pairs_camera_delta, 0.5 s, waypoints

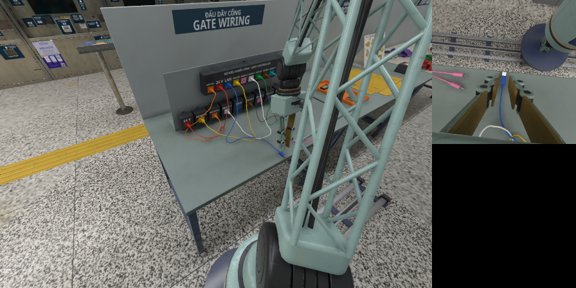R 334 -3 793, 14 86 49, -88 33 -34, 24. Base. Head -29 44. Camera 631, 0 -71 -70

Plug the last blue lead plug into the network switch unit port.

position x=-3 y=+31 z=+38 | base forward=+0 left=+0 turn_left=+0.0
